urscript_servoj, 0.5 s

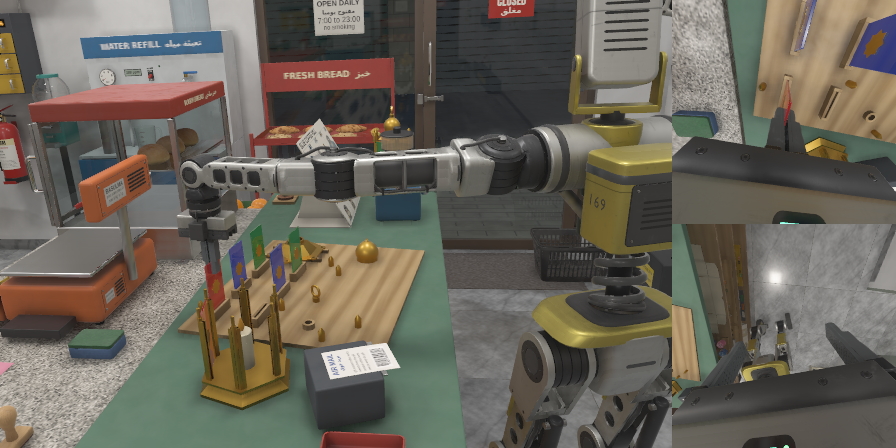R joints 154 37 -126 89 -43 101 -139, 388 -217 416, 0 0 -100, 0 -100 0, 110. L joints 112 89 -114 35 -88 89 -82, 223 766 123, -1 0 -100, -46 -89 0, 2. Torso joints 462. Base. Camera -899 686 603, 93 -16 -34, -18 -98 -5
servoj([2.6935, 0.6481, -2.1934, 1.5565, -0.7511, 1.7703, -2.4303]) # right
rq_move(0) # right
servoj([1.9498, 1.5567, -1.9867, 0.6026, -1.5404, 1.5587, -1.4366]) # left
rq_move(250) # left
set_torso([0.462])
set_base([0.000, 0.000, 0.0000])

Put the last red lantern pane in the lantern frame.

servoj([2.6930, 0.6488, -2.1938, 1.5563, -0.7516, 1.7701, -2.4311]) # right
servoj([2.2221, 1.8135, -1.6757, 0.9893, -2.0063, 1.9156, -1.3010]) # left
rq_move(255) # left
set_base([0.000, 0.000, -0.0003])
